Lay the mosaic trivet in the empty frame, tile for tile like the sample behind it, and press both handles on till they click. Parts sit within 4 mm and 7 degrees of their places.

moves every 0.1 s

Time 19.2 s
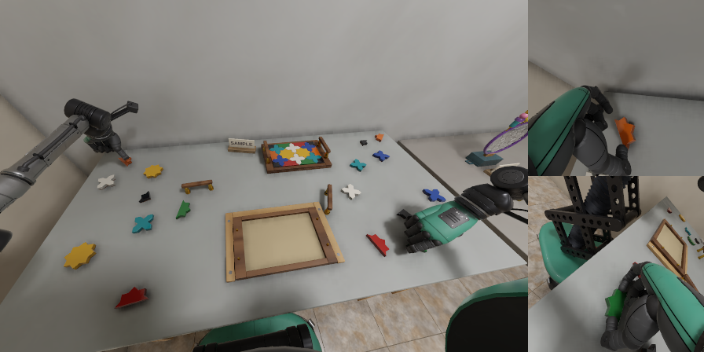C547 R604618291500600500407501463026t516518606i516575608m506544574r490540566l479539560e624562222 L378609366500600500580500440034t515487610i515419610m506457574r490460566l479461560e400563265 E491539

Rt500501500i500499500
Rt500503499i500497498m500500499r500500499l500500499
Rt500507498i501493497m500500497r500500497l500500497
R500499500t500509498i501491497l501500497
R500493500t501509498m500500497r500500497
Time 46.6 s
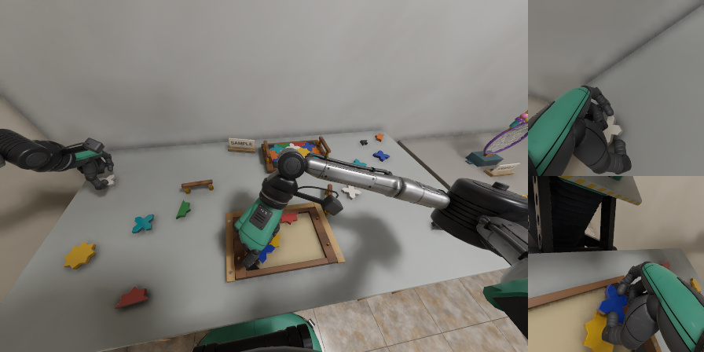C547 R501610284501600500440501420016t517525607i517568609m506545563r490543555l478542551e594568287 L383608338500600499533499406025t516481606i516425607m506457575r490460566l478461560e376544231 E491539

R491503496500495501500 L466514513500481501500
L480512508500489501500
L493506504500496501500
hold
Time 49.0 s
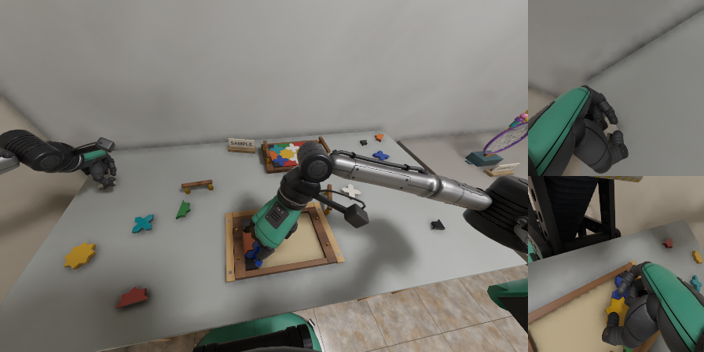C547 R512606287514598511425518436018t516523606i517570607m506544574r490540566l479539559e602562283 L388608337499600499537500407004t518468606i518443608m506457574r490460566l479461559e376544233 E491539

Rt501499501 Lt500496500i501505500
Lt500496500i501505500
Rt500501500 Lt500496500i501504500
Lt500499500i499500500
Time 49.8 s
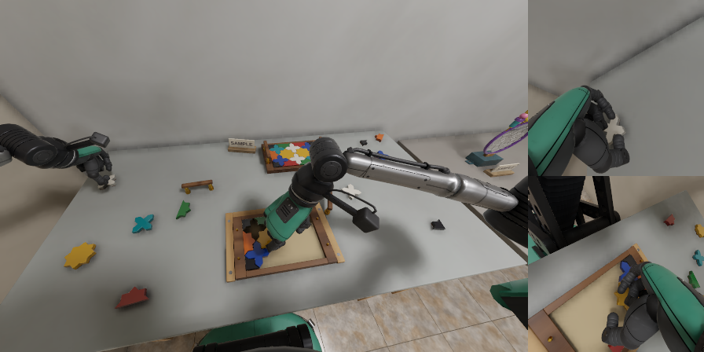C547 R522605293529595514416532457019t517523606i517571607m506544574r490540566l479539559e607559280 L385605338499600499539500408018t517476607i517429608m506457574r490460566l479461559e376544233 E491539

R554497531506536485500 L486493504500497500500t499507500
R567497529502539492500 L484498505500496500500
R576497521501540498500 L485503504500496500500
R579498512501540502500 L486507503500497500500
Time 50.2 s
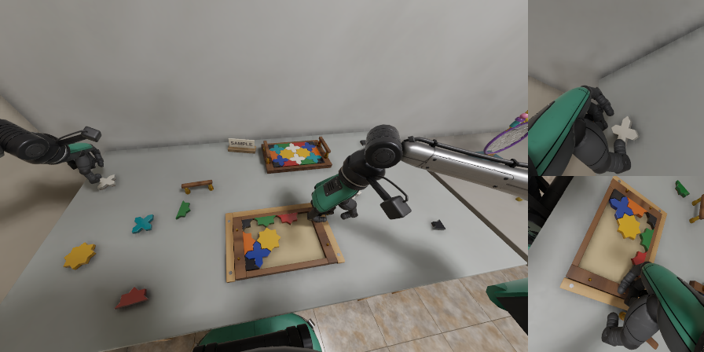C547 R552604302541591495410542511019t517523606i517571607m506544574r490540566l479539559e621547263 L378605340499600499544499410024t516480606i517425608m506457574r490460566l479461559e376544234 E491539

R577499502501540503500 L488513502500497501500
R574499495501540502500e513453430 L491520502
R570499494502540502500e503460436 L495518501501499500500
R567500496502541502500e497468445
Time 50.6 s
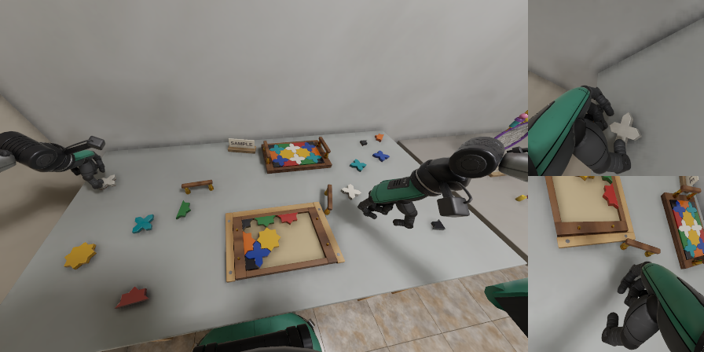C547 R583604300528593475431537562019t517523606i517571607m506544574r490540566l479539559e629527233 L375612340499600499546500411024t516480606i517425608m506457574r490460566l479461559e377546236 E491539

R568502500503541502500e493476459
R570504506505540502500e493484470
R569507509511539504500e492488471
R566511508521537505500e490490468
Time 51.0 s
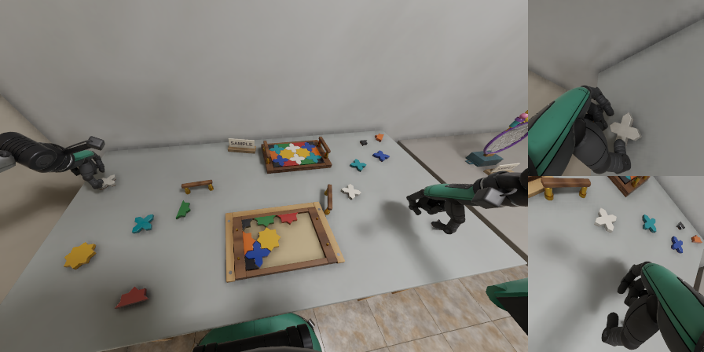C547 R612606303506597477478524595019t517523606i517571607m506544574r490540566l479539559e625519217 L375612340499600499546500411024t516480606i517425608m506457574r490460566l479461559e377546235 E491539

R555513505523531503500e492494474
R540515502519523501500
R522513501512513500500
R507507501
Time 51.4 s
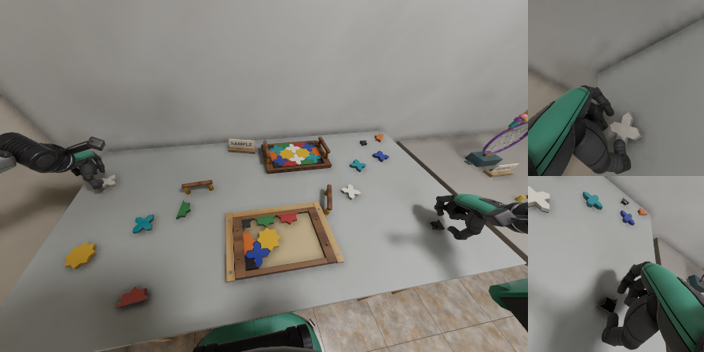C547 R626612305500600500507500600019t517523606i517571607m506544574r490540566l479539559e623518210 L375612341499600500546500411024t516480606i517425608m506457574r490460566l479461559e377546236 E491539

hold
hold
hold
hold
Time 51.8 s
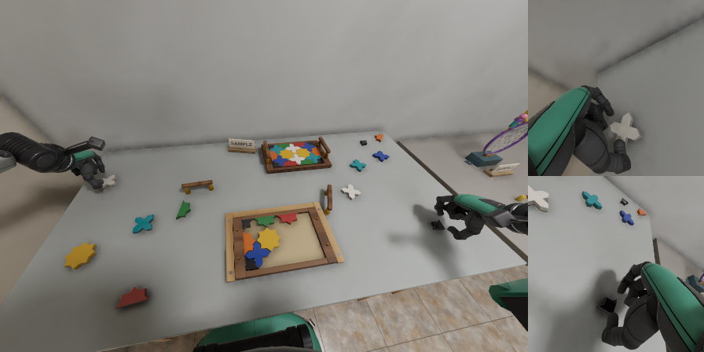C547 R627612305500600500507500600019t517523606i517571607m506544574r490540566l479539559e623518210 L375612341499600499546500411024t516480606i517425608m506457574r490460566l479461559e377546236 E491539

L499506501499499500500
L499512501499498500500
L500513501
L500510500t501498500i500503500
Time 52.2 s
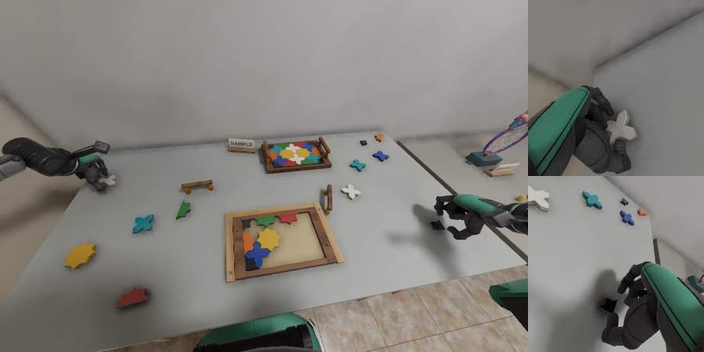C547 R626612305500600500506500600019t517523606i517571607m506544574r490540566l479539559e623518210 L375617341499600498547499412024t516480606i517426608m506457574r490460566l479461559e377547237 E491539

L500506500t501496500i500505500
Li501505500
Li500505500
Lt500497500i500505500
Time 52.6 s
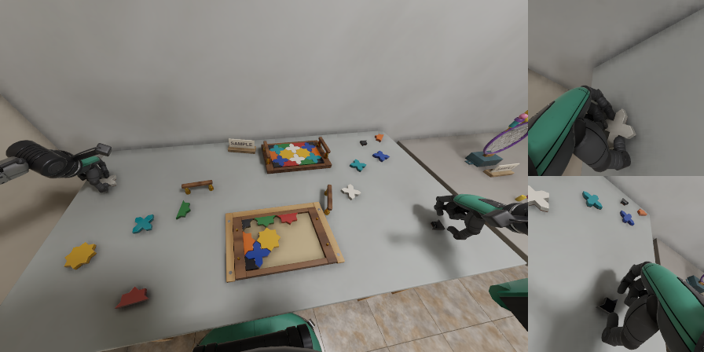C547 R626613305500600500506500600019t517523606i517571607m506544574r490540566l479539559e623518210 L375618341499600499547499412018t517477606i517432608m506457574r490460566l479461559e378548237 E491539

Li500505500
L500499500t500501500i500501500
L500494500t500498499i501504498m500500499r500500499
L502487499t500494497i501507496m500500497r500500497l500500497
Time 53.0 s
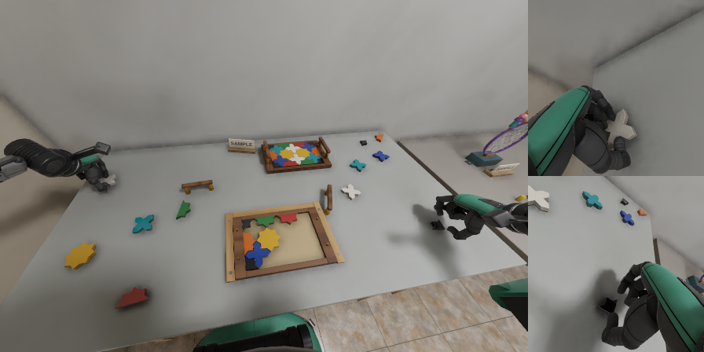C547 R626613305500600500506500600019t517523606i517571607m506544574r490540566l479539559e623518210 L375616341499600499547499412017t517477607i517433608m506457574r490460566l479461559e377548237 E491539

L511482497500502500500t501491497i502509496l501500497
L524480494500506500500m500500497r500500497
L540481489500510500500t500490496i502512495m500500497r500500497l501499497
L553484485500512500500m500500497
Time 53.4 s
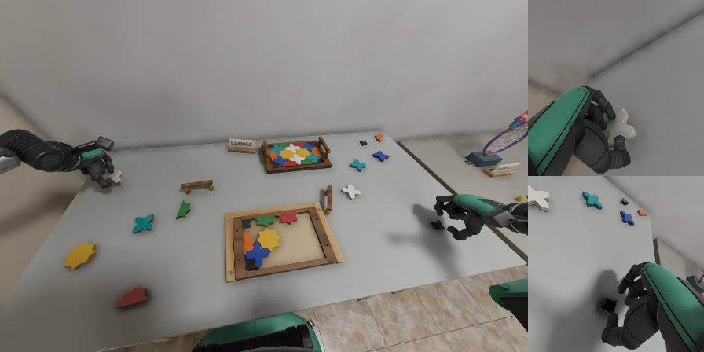C547 R626612305500600500506500600019t517523606i517571607m506544574r490540566l479539559e623518210 L388608337498600499538500407016t517476607i517433608m506456570r490460562l479460555e376545234 E491539

L562487483500514499500m500500497r500500497
L565490482500515499500m500500497r500499497l500500498e499495498
L566494482499516500500
L566496482499516500500m500500497r500499497l500500498
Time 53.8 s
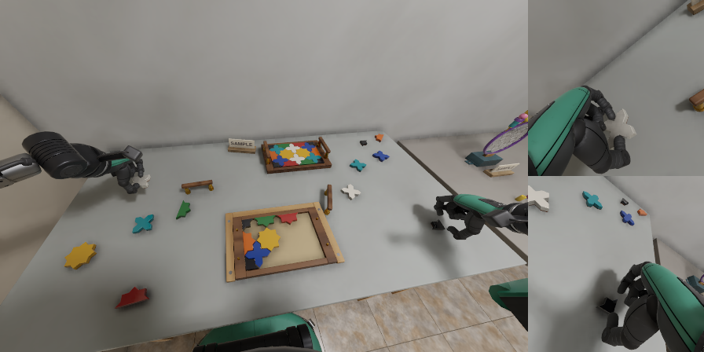C547 R626612305500600500506500600019t517523606i517571607m506544574r490540566l479539559e623518210 L416604330498600499516500401016t517476607i517433609m506456566r490460559l479460553e376544233 E491539

L567498482500516499500
L566499482500516499500
L566500482499516500500m500499498r500499499l500499499e508504523
L566500482499515500500e511503529
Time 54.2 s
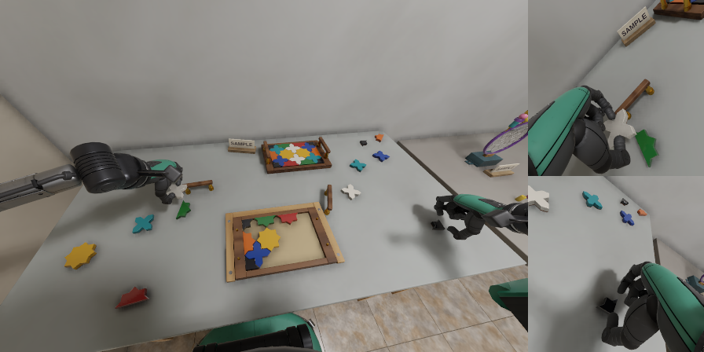C547 R626612305501600500506500600019t517523606i517571607m506544574r490540566l479539559e623518210 L445604322498600500492500400016t517476607i517433609m506456564r490459557l478459552e378546240 E491539

L566500482500515499500
L566500482500516499500r499499499l500499499
L566501481500516500500
L565502482500515500500
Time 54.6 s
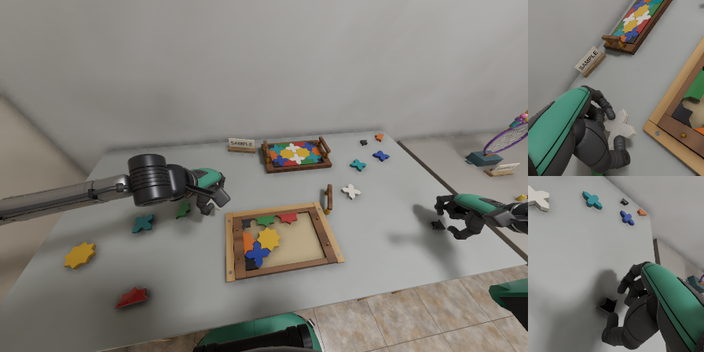C547 R626612305501600500506500600019t517523606i517571607m506544574r490540566l479539559e623518210 L474604314498600500469500405017t517476607i517433609m506455563r490458556l478458551e386550254 E491539

L565504482500515499500e532509538
L565506482500515499500e536508537
L563507482500515500500
L558508484500514500500
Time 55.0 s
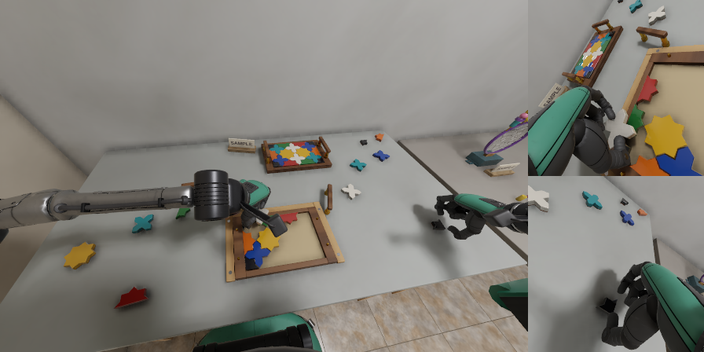C547 R626612305501600500506500600019t517523606i517571607m506544574r490540566l479539559e623518210 L502607306498600500449500414017t517476607i517433609m506455563r490458556l478458551e402554271 E491539

L545510487500511499500
L530510491500507499500
L514507496
L504502499500501500500
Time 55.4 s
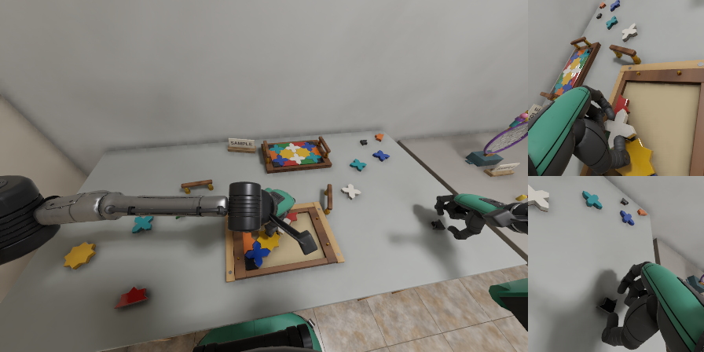C547 R626612305500600500506500600019t517523606i517571607m506544574r490540566l479539559e623518210 L513610303499600500442500419017t517476607i517433609m506455563r490458556l478458551e413559276 E491539

hold
L499499500
L499500500500500499500
hold
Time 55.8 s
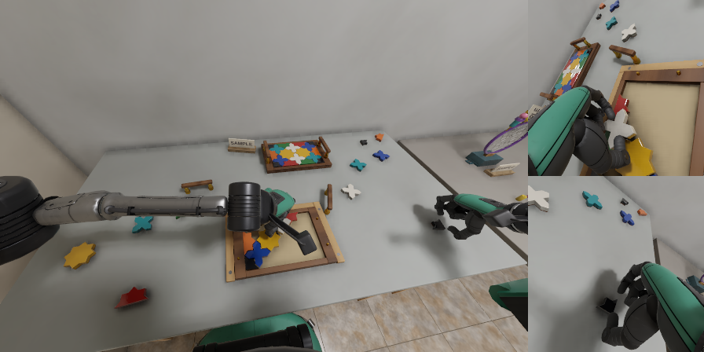C547 R626612305500600500506500600019t517523606i517571607m506544574r490540566l479539559e623518210 L513610303499600500441500419017t517476607i517433609m506455563r490458556l478458551e413559276 E491539

R500503500 L499500500500501500500
R500509501 L499502501500504500500
R500512501500499500500 L499505501500504500500e497497499
R500511501 L500506500
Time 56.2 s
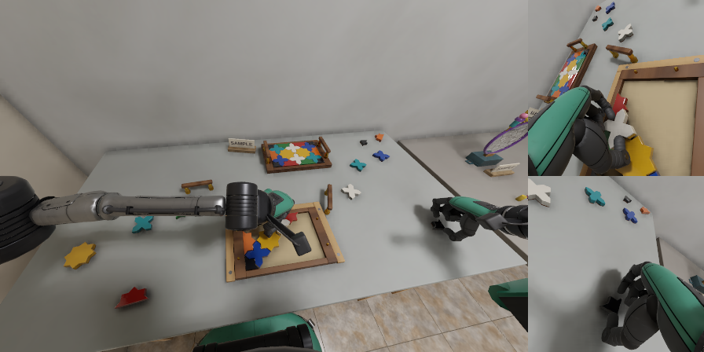C547 R626616305500600500505500600019t517523606i517571607m506544574r490540566l479539559e624519212 L513612303499600500438500422017t517476607i517433609m506455563r490458556l478458551e412558276 E491539

R500507500t501505500i501495500 L500505500
R499504500 L500504500
L500502500t500495498i501506497
Ri500496500 L500501500t500499500i500501500
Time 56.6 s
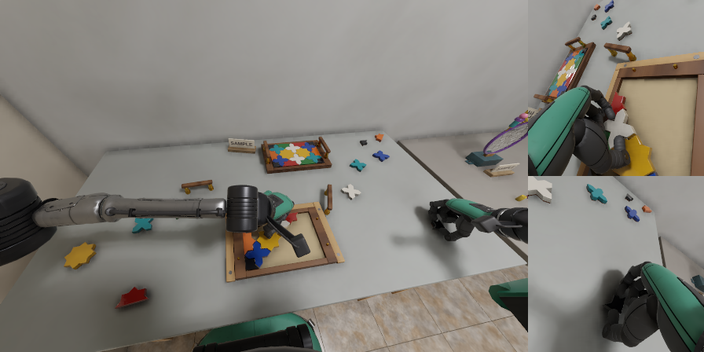C547 R626618305500600500505500600012t518528606i518566607m506544574r490540566l479539559e625520213 L513614303499600500438500422017t517476607i517432609m506455563r490458556l478458551e412559276 E491539

Rt500501500i500496500 L500501500t500501500i500499500
Rt500501500i500496500 Lt500502500i500498500
Rt500503500i500496500 L500485500t500503500i500497500
Rt500499500i500499500 L500458500t499505500i499494500m500501504r500502502l500501501
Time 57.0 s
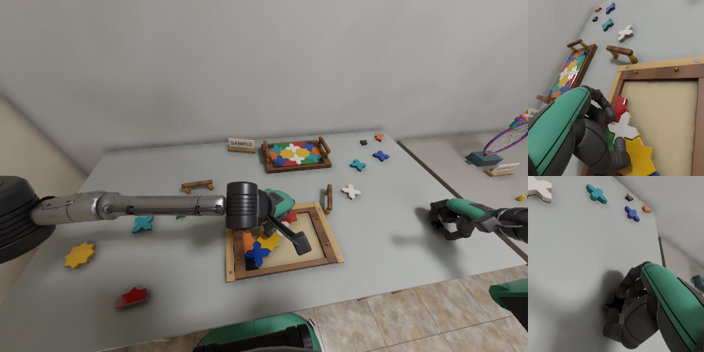C547 R626618305500600500505500600009t517529607i518562608m506544574r490540566l479539559e625520213 L513609303499600500438500422020t517478607i517430609m506455563r490458556l478458551e412558276 E491539

Rt500503499i500497499m500500499r500500499 L495449500500505500500i499495499m500500506r500502506l501502505
Rt500506497i501494497m500500497r500500497l500500497 L488462501500513500500t499507502i499492500m500500506l500502504e483476496
R500497500t501509496i502492496l501500497 L479477504500523500500t499505501i499494500m500500506l501502504e473479487
R500491500m500500497r500500497 L470484506500532501500m500501505r500500502l501501504e469479481
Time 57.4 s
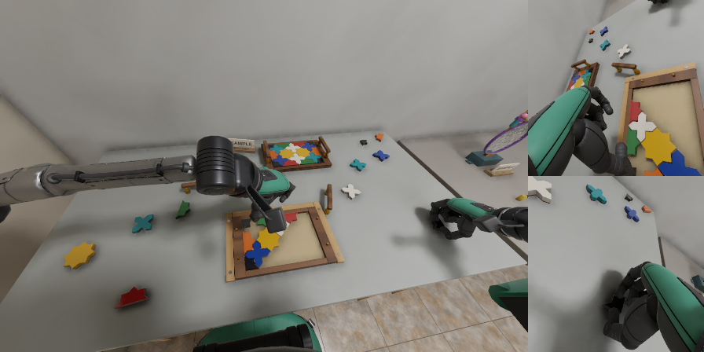C547 R626617305500600500505500600008t518530606i518562608m506544571r490540563l479539557e624519213 L506594304498600501420499440031t516485608i516422609m506456571r490460562l478461556e405548274 E491539

R497486500500499500500t501510496i502490495m500500497r500500497l501501498 L464486507500537500500m500501504r500500502l501500504e470483478
R489483500500495500500m500500497l501501498 L463490507499538499500r500500502
R483482500500491500500m500500497r500500497l500500498 L464493507499539499500m500500501r500500502l500500502
R471482502500484500500m500500497r500500497l500500498 L462497508500541500500r500500502
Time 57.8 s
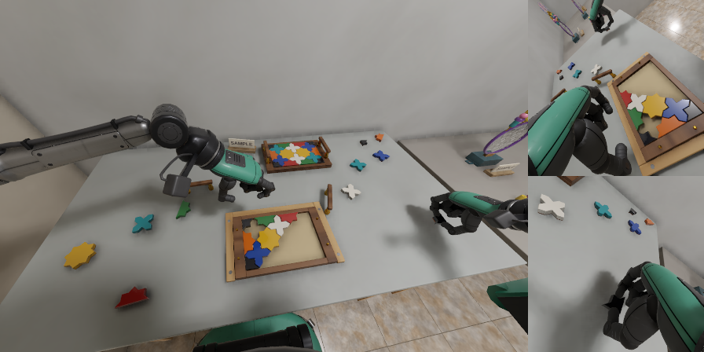C547 R621610305501600500495500600008t518530607i518562608m506544568r490540560l479540554e623517210 L490590307499600501400499494032t516485608i516421609m506457574r490460564l479461559e395545266 E491539

R456483503500476500500 L458500508500545500500r500500502
R445485503500469500500m500500497r500501497l500501498 L455501508499548501500
R438490503499466500500 L454501508499550501500e513500512
R435494504499464501500 L454502509499551501500e515493515
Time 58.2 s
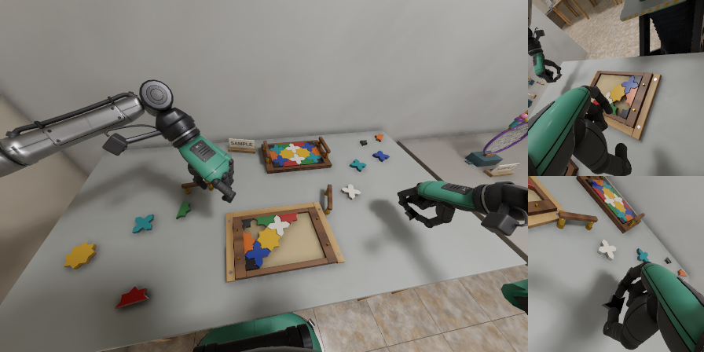C547 R596604307501600500451501587008t518530607i518562608m506544564r490541557l479541552e624521211 L471590311500600501421499561032t516485608i516421609m506457574r490460566l478461560e397547268 E491539

R435498504500464501500m500501498r499501499l500501499 L453505509499551501500e517492516
R435500504500464500500 L454509509499550502500e516493515
R435499504500464500500 L456512508499548502500e513483512
R435501503500465501500r500502499 L462516507499541502500e510478509
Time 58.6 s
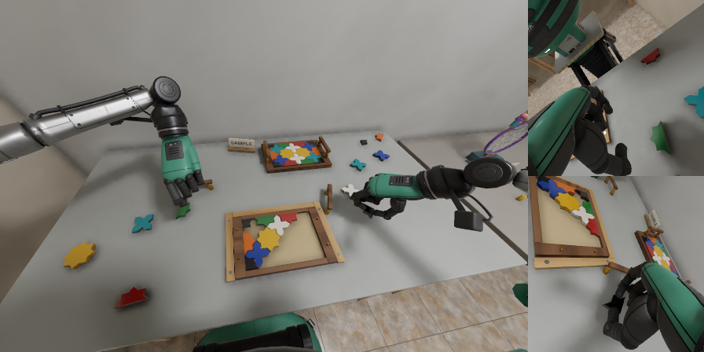C547 R568604308501600500413501549008t518530607i518562608m506545563r490541557l478541551e629529226 L452594314501600500481500598032t516485608i516421609m506457574r490460566l478461560e402542273 E491539

R435503504500465501500 L471517506500530502500e508480507
R437507503500465500500 L482530503500518502500e507490505
R439509503500467500500 L492547501500508501500e508507506
R448511503500472500500 L497545500500502501500e507515505
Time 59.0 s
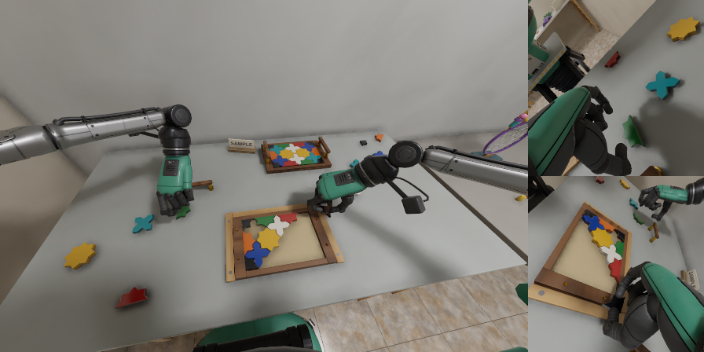C547 R541607310501600500400501500008t518530607i518562608m506545563r490543556l478541551e626541254 L446609315500600499504501600032t516485608i516421609m506457574r490460566l478461560e405539275 E491539

R461513502500479500500 L499524499
R477510501500488501500
R491505499
hold
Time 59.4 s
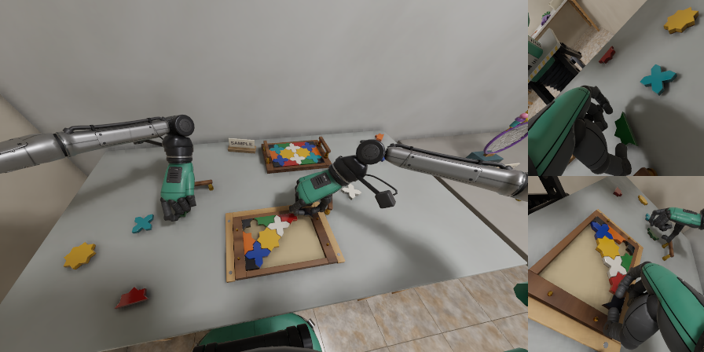C547 R533611310501600500401500484008t518530607i518562608m506545563r490543556l478541551e620547266 L446612315499600499504501600032t516485608i516421609m506457574r490460566l478461560e406541276 E491539

R501499499501500500500
hold
hold
L500500500
R500500500
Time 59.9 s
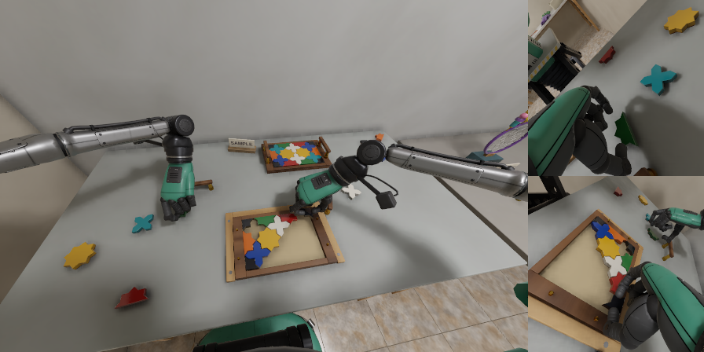C547 R533611310501600500401501484008t518530607i518562608m506545563r490543556l478541551e620546266 L446612315499600499504501600032t516485608i516421609m506457574r490460566l478461560e406541276 E491539

R500503500500499500500 L501504500
R500505501500498500500 L501509500
R500506501 L500511500
R500505501 L500510500
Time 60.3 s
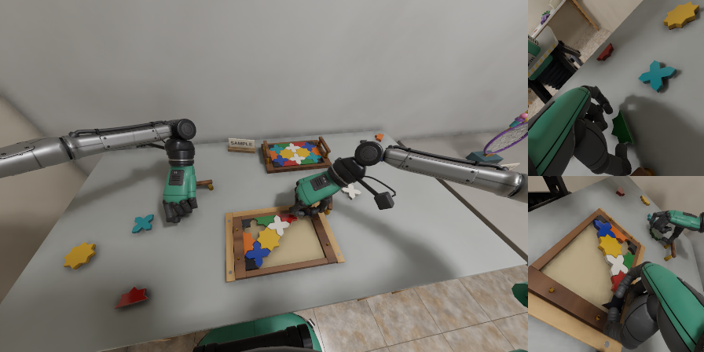C547 R533613311501600500402501482008t518530607i518562608m506545563r490543556l478541551e620547267 L446615315499600499504501600032t516485608i516421609m506457574r490460566l478461560e407543276 E491539

R501504501 L500506500
R501503501t500507497i501492497 L500503500t501497499i501503499
R501502500t500502499i500497499 L500502500t501495498i501505499
R500501500t500499500i500501500 L500502500
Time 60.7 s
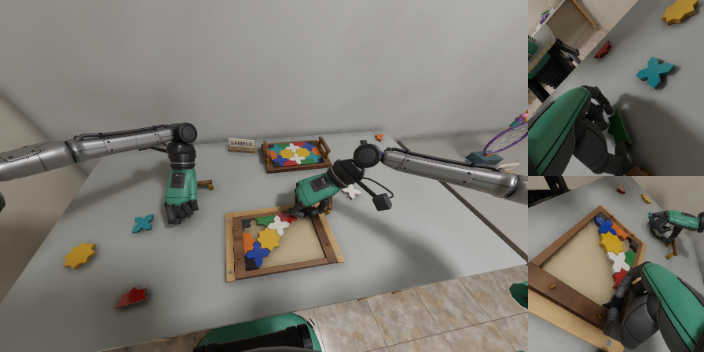C547 R533614311501600500402501483008t518530607i518562608m506545563r490543556l478541551e619548267 L446617315499600499504501600028t516483607i516423608m506457574r490460566l478461560e407544276 E491539

Rt500498500 Lt500496499i500505500
R500499500t500497500i500503500 Lt500499500i500501500
R500492500t500497500i500504500m500500501r500500501l500500501 Lt500496499i501505498m500500499r500500498l500500498
R501484500i499503500m500499505r500498504 Lt500492498i501508497m500500497r500500497l501500497
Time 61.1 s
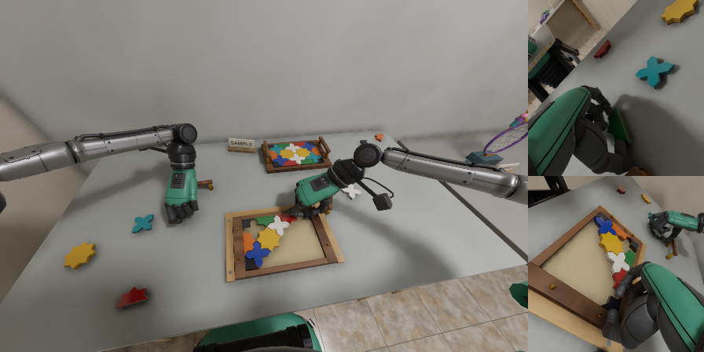C547 R533613311501600500402501483013t518527607i518565608m506545563r490543556l478541551e620547267 L446618315499600499504501600025t516481606i516426608m506457574r490460566l478461559e407544276 E491539

R509480505500498500500t499494500i499507500m500499506r500499503l501498505 Lt500491498i501509497
R519481510499495500500t498492501i498508500m500500506r500498506l500499503 L500498499t500491498i501509497m500500497r500500497l501499497
R531485518499491500500t499494500m500500506r500499505l501497504 L500493499t501491498m500500497r500500497
R541489524500488500500t499497499m500500505r500500504l501498503 L502486499500499500500m500500497l501500498
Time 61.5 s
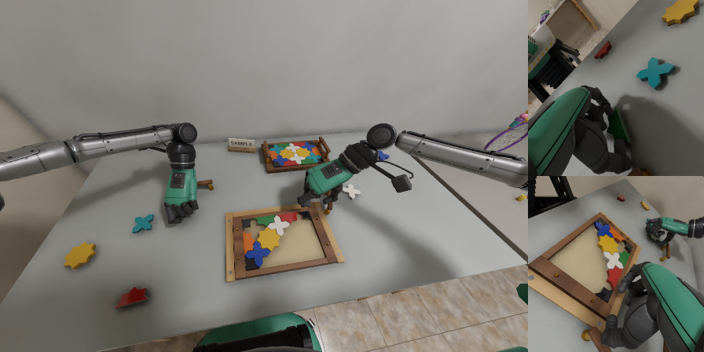C547 R541605316500600500403500475024t517520607i516573608m506544570r490540562l478540555e621545266 L446617315499600499504501600024t516480606i516426607m506457570r490460562l479460556e407544276 E491539

R548494528500487500500r500500502e497496506 L511480496500493500500m500500497r500499497l500500498
R550499529500486500500m500500502r500500502l500500502 L522476491500486500500
R549505529500486500500 L538476485500475500500m500500497r500499497l500500498e494492496
R546511526500487499500r500500502 L552481479500466500500e493494496
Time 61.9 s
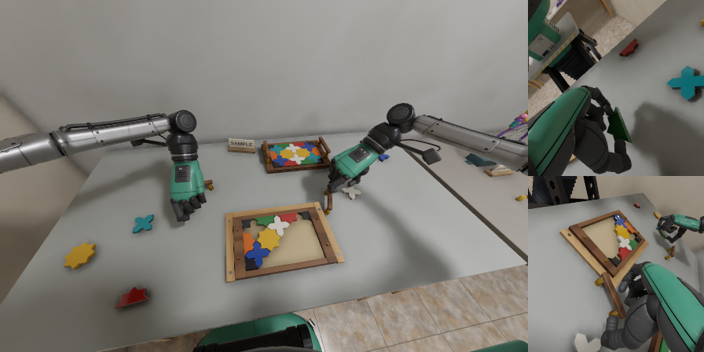C547 R562605328499600500410499456025t516519606i516574608m506544574r490540565l479538558e619545269 L455608312499600500482500598024t517480607i516426607m506457567r490459559l479460554e405541275 E491539

R536518520500490499500l500501501 L560487476500461499500m500500497r500499498l500499498e493497495
R524522514500493499500 L563493474499459499500e493500495
R512515507 L564496473499458499500e495500496
R504506502 L564500473500458498500m500499499r500499499l500499499e498498499
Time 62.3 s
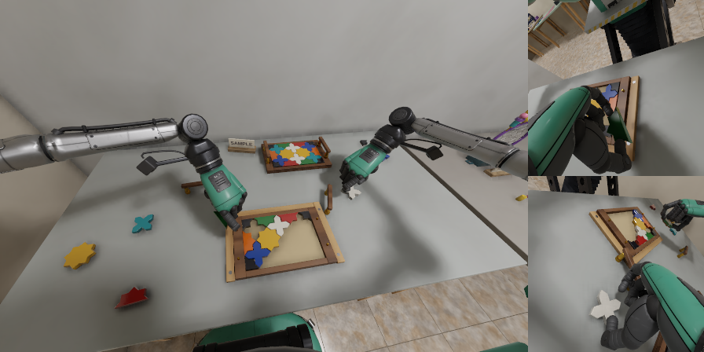C547 R574612334499600499415499447025t516519606i516574608m506544574r490540566l478539559e615548273 L482604301498600500430499571024t517480607i516426607m507457564r490458557l478459552e403539273 E491539

L564500475501459498500
L561502475501460499500
L553504479500466498500e520477512
L543506483500473498500e525471513
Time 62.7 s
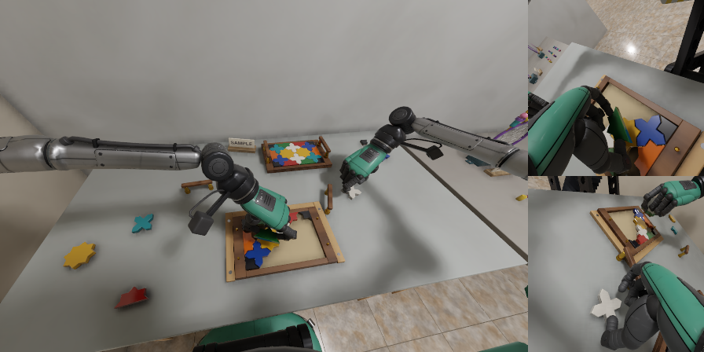C547 R574612334500600500415500447025t516519606i516574608m506544574r490540566l478539559e615548273 L508605291498600500402498522025t517480607i516426607m506456563r490458556l478458551e408533277 E491539

L536507485501477499500e531469513
L532510486501479499500
L528514488500482499500
L520512492500488499500
